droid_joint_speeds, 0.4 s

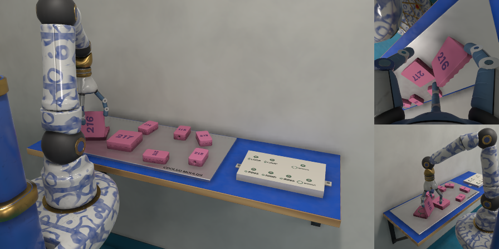R joints -3 6 26 116 -3 61 7, 371 162 112, -5 -2 -100, 92 39 -6, 113, tips 0 -58 148, 61 31 147, -59 30 147. Torso joints 424. Base. Camera -583 -606 584, 85 33 -40, 36 -93 0

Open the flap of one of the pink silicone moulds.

[0.03, -0.16, -0.01, 0.18, 0.08, -0.03, -0.07, 0.31, 0.000, 0.000, 0.000, 0.000, 0.000, 0.000, 0.000, 0.000, 0.000, 0.000, 0.000, 0.000, 0.000]
